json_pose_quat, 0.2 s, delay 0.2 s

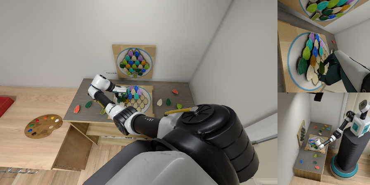R 465 -262 87, -37 5 -93, -13 -99 0, 16, tips 15 24 124, 15 67 125, 6 44 68, -10 41 61, -22 40 55. Base. Head -40 52. Camera 48 -51 747, 47 -40 -79, -64 -77 0
{"arm": {"position": [0.465, -0.262, 0.087], "rotation": [0.014, -0.980, 0.063, 0.190], "gripper": 0.016, "thumb": [0.015, 0.024, 0.124], "index": [0.015, 0.067, 0.125], "middle": [0.006, 0.044, 0.068], "ring": [-0.010, 0.041, 0.061], "little": [-0.022, 0.040, 0.055]}, "base": [0.000, 0.000, 0.000], "head": [-0.699, 0.907]}

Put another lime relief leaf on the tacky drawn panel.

{"arm": {"position": [0.466, -0.262, 0.086], "rotation": [0.014, -0.979, 0.062, 0.192], "gripper": 0.001, "thumb": [0.015, 0.028, 0.124], "index": [0.015, 0.063, 0.125], "middle": [0.006, 0.044, 0.069], "little": [-0.021, 0.040, 0.056]}, "base": [0.057, 0.054, -0.216], "head": [-0.698, 0.906]}
